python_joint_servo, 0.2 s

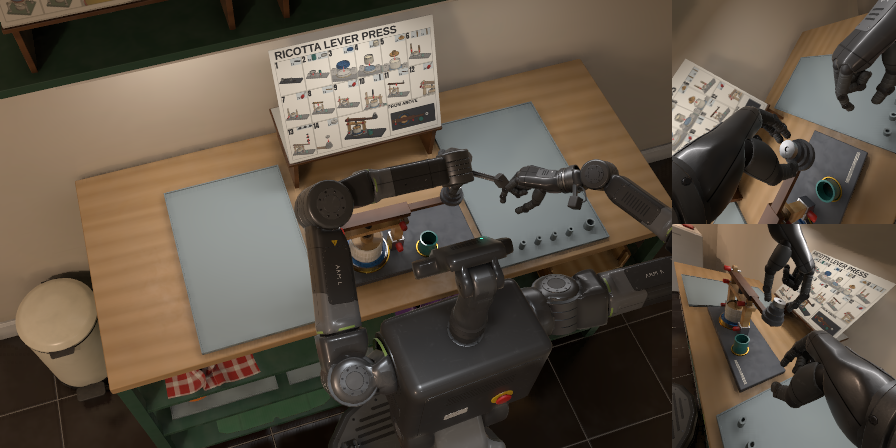R joints 65 102 -67 120 136 -44 -37, 352 -327 181, 1 37 -93, 76 60 25, 15, tips 15 26 124, 15 69 125, 7 43 74, -10 41 66, -22 39 60. L joints 122 -6 -100 88 86 -61 63, 419 -196 241, 0 4 -100, -80 60 2, 37, tips 15 -21 124, 24 -73 125, 7 -73 126, -10 -40 66, -22 -39 59. Torso joints 259. Base. Camera -410 425 1708, 48 -19 -86, -35 -94 1
right.servo_j([1.141, 1.787, -1.161, 2.093, 2.370, -0.765, -0.646])
right.gripper.move(0.015)
right.move_thumb(0.015, 0.026, 0.124)
right.move_index(0.015, 0.069, 0.125)
right.move_middle(0.007, 0.043, 0.074)
right.move_ring(-0.010, 0.041, 0.066)
right.move_little(-0.022, 0.039, 0.060)
left.servo_j([2.132, -0.098, -1.749, 1.540, 1.500, -1.063, 1.099])
left.gripper.move(0.037)
left.move_thumb(0.015, -0.021, 0.124)
left.move_index(0.024, -0.073, 0.125)
left.move_middle(0.007, -0.073, 0.126)
left.move_ring(-0.010, -0.040, 0.066)
left.move_little(-0.022, -0.039, 0.059)
torso.move(0.259)
base.move(0.000, 0.000, 0.000)

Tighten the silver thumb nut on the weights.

right.servo_j([1.140, 1.786, -1.164, 2.092, 2.370, -0.763, -0.649])
right.move_thumb(0.016, 0.026, 0.124)
right.move_index(0.015, 0.068, 0.125)
right.move_little(-0.021, 0.039, 0.059)
left.servo_j([2.057, -0.217, -1.650, 1.456, 1.354, -1.442, 1.531])
left.move_thumb(0.016, -0.022, 0.124)
left.move_index(0.023, -0.073, 0.125)
